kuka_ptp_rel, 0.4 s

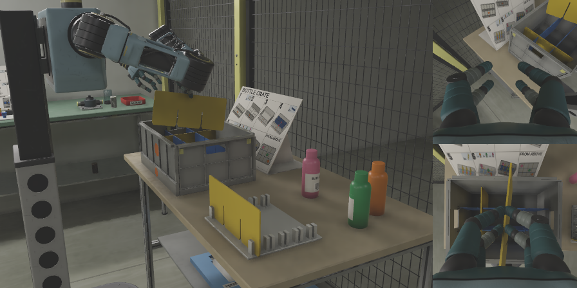R joints 66 13 -74 113 41 -107 173, 445 25 295, 50 1 -87, 2 -100 0, 0, tips 19 -4 129, 19 6 129, -19 5 129, -19 -8 131. L joints 78 108 -97 107 -41 45 -165, 422 421 274, 54 -54 -64, -70 -71 0, 40, tips 19 28 131, 19 -28 131, -19 -28 131, -19 28 131. Torso joints 762. Base. Camera -138 -1371 525, 42 87 -27, 90 -44 -2

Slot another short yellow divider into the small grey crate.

R: PTP_REL {A1 -1.74, A2 -0.53, A3 1.15, A4 -0.24, A5 -1.76, A6 -0.73, A7 -1.31}
L: PTP_REL {A1 0.01, A2 -0.12, A3 -0.18, A4 -0.16, A5 0.13, A6 -0.07, A7 -0.22}
L: GRIP(40.1)
SET_torso({t1 0.8})
